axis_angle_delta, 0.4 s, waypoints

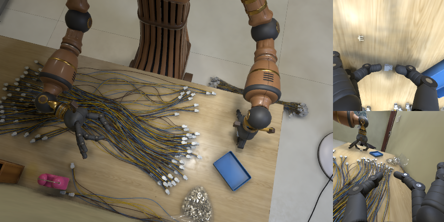R 639 -16 151, 19 98 -10, 91 -14 39, 24, tips 0 -22 145, 23 102 129, 0 19 147, -23 102 129. L 479 486 8, 1 1 -100, 100 2 1, 27, tips 0 23 129, 23 -103 129, 0 -22 130, -23 -95 136. Camera 790 251 1056, -30 -7 -95, -26 97 1

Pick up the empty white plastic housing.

right position: -0.1 0.1 0.0; rotation: 0.23 -0.14 0.96 0.2; gripper: 2.4; thumb: 0.0 0.0 0.0; index: 0.0 0.0 0.0; middle: 0.0 0.0 0.0; ring: 0.0 0.0 0.0
left position: -0.1 -0.7 -1.2; rotation: -0.43 0.70 -0.56 1.7; gripper: 2.7; thumb: 0.0 0.0 0.0; index: 0.0 0.0 0.0; middle: 0.0 0.0 0.0; ring: 0.0 -0.7 -0.5
